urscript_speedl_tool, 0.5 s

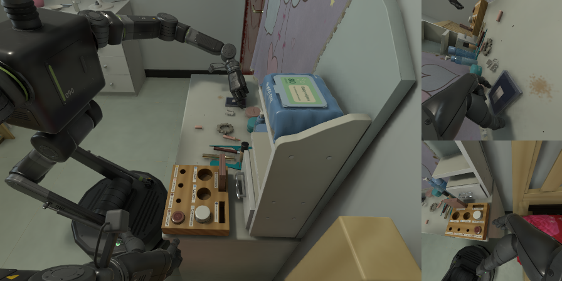R -126 475 189, -27 62 74, 86 49 -10, 96, tips 15 -12 123, 21 106 124, 4 106 125, -13 107 122, -28 104 102. L 147 621 893, 47 88 -6, 11 0 99, 55, tips 15 1 124, 15 -95 125, 6 -43 74, -10 -40 66, -21 -39 60. Base. Camera 639, 0 71 71, 100 0 0

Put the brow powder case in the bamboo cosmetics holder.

speedl(in_tool([0.000, 0.000, 0.000, 0.00, 0.00, 0.00]), a=5) # right
rq_move(0) # right
set_thumb([0.000, 0.000, 0.000]) # right
set_index([0.000, 0.000, 0.000]) # right
set_middle([0.000, 0.000, 0.000]) # right
set_ring([0.000, 0.000, 0.000]) # right
set_little([0.000, 0.000, 0.000]) # right
speedl(in_tool([-0.007, -0.002, 0.006, 0.00, 0.00, 0.00]), a=5) # left
rq_move(143) # left
set_thumb([-0.002, -0.020, 0.000]) # left
set_index([0.000, 0.019, 0.000]) # left
set_middle([0.000, 0.000, 0.000]) # left
set_ring([0.000, 0.000, 0.000]) # left
set_little([0.000, 0.000, 0.000]) # left
set_base([0.000, 0.000, 0.000])
